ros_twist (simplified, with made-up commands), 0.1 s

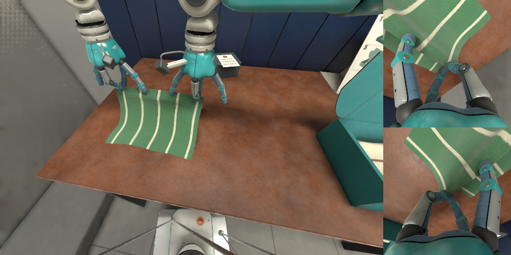R 446 -16 119, 1 0 -100, 97 -25 1, 0, tips 0 -5 123, 76 0 122, 0 7 123, -76 0 122. L 498 218 118, -1 0 -100, -97 24 1, 0, tips 0 7 124, 76 0 122, 0 -6 123, -75 0 122. Base. Head 0 52. Camera 151 0 352, 61 0 -79, 0 -100 0

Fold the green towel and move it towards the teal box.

right_twist: {linear: {x: 0.047, y: -0.050, z: 0.100}, angular: {x: 0.01, y: 0.00, z: -0.09}}
right_gripper: {position: 0.000}
right_thumb: {thumb_x: 0.000, thumb_y: 0.000, thumb_z: 0.000}
right_index: {index_x: 0.000, index_y: 0.000, index_z: 0.000}
right_middle: {middle_x: 0.000, middle_y: 0.000, middle_z: 0.000}
right_ring: {ring_x: 0.000, ring_y: 0.000, ring_z: 0.000}
left_twist: {linear: {x: 0.055, y: -0.058, z: 0.102}, angular: {x: 0.00, y: 0.01, z: -0.10}}
left_gripper: {position: 0.000}
left_thumb: {thumb_x: 0.000, thumb_y: 0.000, thumb_z: 0.000}
left_index: {index_x: 0.000, index_y: 0.000, index_z: 0.000}
left_middle: {middle_x: 0.000, middle_y: 0.000, middle_z: 0.000}
left_ring: {ring_x: 0.000, ring_y: 0.000, ring_z: 0.000}
cmd_vel: {linear: {x: 0.000, y: 0.000}, angular: {z: 0.00}}
head: {pan: 0.00, tilt: 0.00}
